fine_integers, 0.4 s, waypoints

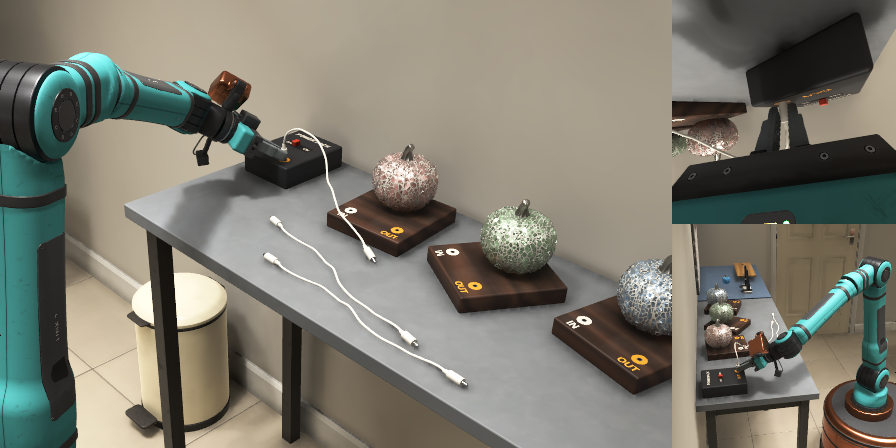R 784 221 919, 76 -36 -54, 43 90 0, 12. Camera -341 -902 1624, 67 57 -48, 66 -75 3
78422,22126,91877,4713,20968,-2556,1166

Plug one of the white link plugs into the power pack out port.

78335,22135,92009,4776,20920,-2645,2767
